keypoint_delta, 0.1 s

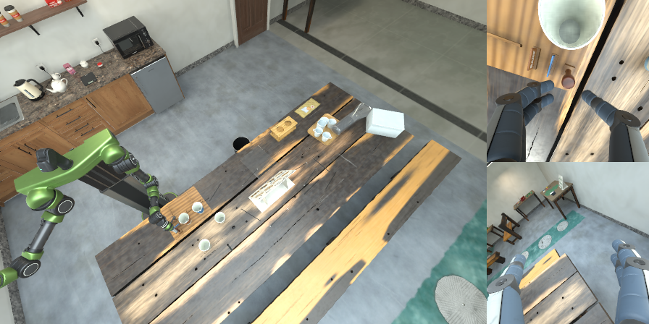R -1258 1026 -313, 36 51 -78, -91 37 -18, 126, tips 0 -75 146, 12 74 147, -12 74 147. L -675 1679 274, 0 100 0, 81 0 -59, 42, tips 0 30 146, 12 -29 147, -12 -29 147. Base. Camera 1850, -6 89 46, 100 6 0

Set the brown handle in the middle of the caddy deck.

R500500500t500500500i500500500m500500500 L501509500504501498496501503i500500500m500500500 B500500500
